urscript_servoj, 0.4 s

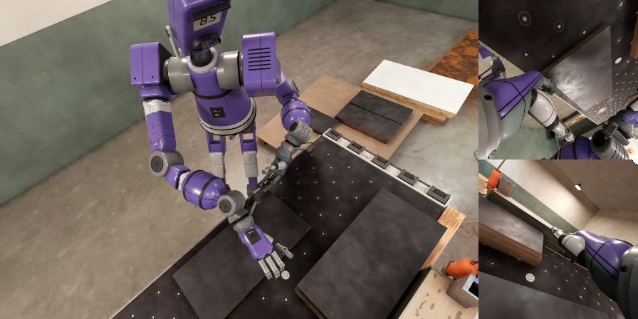R joints 70 -1 -70 69 5 -39 48, 588 206 93, 38 27 -88, 73 50 47, 0, tips 65 95 80, 23 81 105, 5 84 111, -14 78 105. L joints -22 15 25 140 73 -65 126, 307 187 120, 70 -71 8, -6 6 100, 94, tips 15 8 124, 21 -101 125, 4 -102 125, -12 -102 122. Torso joints 487. Camera 774 224 878, -59 -15 -79, -6 99 -13
servoj([1.2282, -0.0251, -1.2234, 1.2063, 0.0811, -0.6721, 0.8453]) # right
rq_move(255) # right
set_thumb([0.065, 0.095, 0.080]) # right
set_index([0.023, 0.081, 0.105]) # right
set_middle([0.005, 0.084, 0.111]) # right
set_ring([-0.014, 0.078, 0.105]) # right
servoj([-0.3871, 0.2699, 0.4416, 2.4394, 1.2730, -1.1416, 2.2037]) # left
rq_move(5) # left
set_thumb([0.015, 0.008, 0.124]) # left
set_index([0.021, -0.101, 0.125]) # left
set_middle([0.004, -0.102, 0.125]) # left
set_ring([-0.012, -0.102, 0.122]) # left
set_torso([0.487])

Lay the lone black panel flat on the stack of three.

servoj([1.2176, -0.0404, -1.3385, 1.0747, -0.0410, -0.5489, 1.0341]) # right
set_thumb([0.064, 0.096, 0.080]) # right
set_middle([0.005, 0.085, 0.111]) # right
servoj([-0.5028, 0.2148, 0.2903, 2.4784, 1.1506, -1.0133, 2.1533]) # left
rq_move(79) # left
set_thumb([0.015, -0.008, 0.124]) # left
set_index([0.021, -0.090, 0.126]) # left
set_middle([0.004, -0.092, 0.125]) # left
set_ring([-0.012, -0.088, 0.122]) # left
